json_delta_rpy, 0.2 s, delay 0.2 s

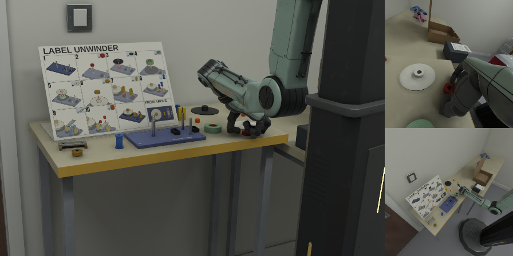R 433 -212 851, 22 -19 -96, -65 -76 1, 26, tips 22 25 128, 22 88 131, 8 52 90, -14 48 80. Base. Camera -688 893 1372, 75 -59 -31, -61 -79 4

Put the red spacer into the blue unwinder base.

{"arm": {"grip": 0.20, "thumb": {"thumb_x": -0.1, "thumb_y": 3.5, "thumb_z": 0.1}, "index": {"index_x": 0.2, "index_y": -3.6, "index_z": 0.0}}}
